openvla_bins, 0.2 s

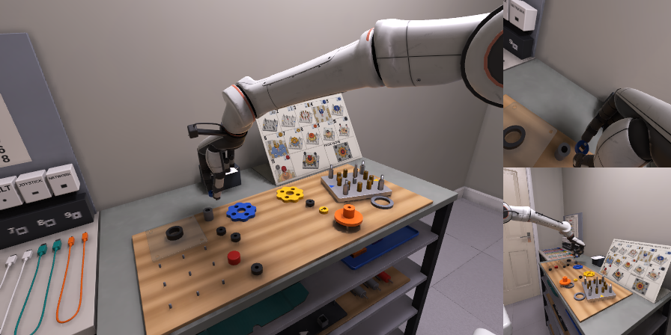R -108 62 740, -3 93 36, -52 -32 79, 8, tips 22 45 176, 22 87 177, 9 62 97, -14 57 86, -30 57 78. Base. Camera 1257, -8 -91 -42

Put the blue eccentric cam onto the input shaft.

155 114 129 125 102 117 0 128 128 128 128 128 128 128 128 126 128 128 127 128 128 127 128 128 128
